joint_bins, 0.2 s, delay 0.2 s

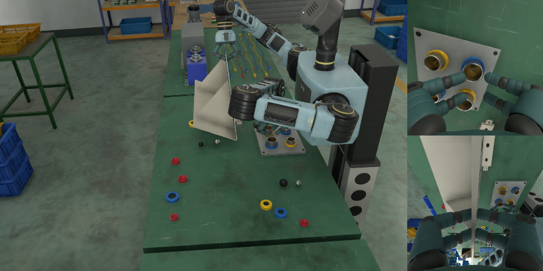R joints 92 77 -54 112 121 -113 -135, 361 -300 309, -1 30 -96, -100 -3 0, 0, tips 19 -5 107, 19 8 107, -19 5 107, -19 -8 107. L joints 100 -11 -101 113 -86 75 137, 199 -109 62, 1 0 -100, 97 25 1, 25, tips 19 21 109, 19 -21 109, -19 -21 109, -19 21 109. Torso joints 685. Base. Camera 435 1103 889, 3 -83 -56, -100 1 -6

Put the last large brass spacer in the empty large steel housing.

128 128 128 128 128 128 128 0 128 128 128 128 128 128 128 128 128 128 128 128 129 127 128 125 129 128 147 59 128 128 128 128 128 128 128 128 128 128 128 128 128 128 128 128
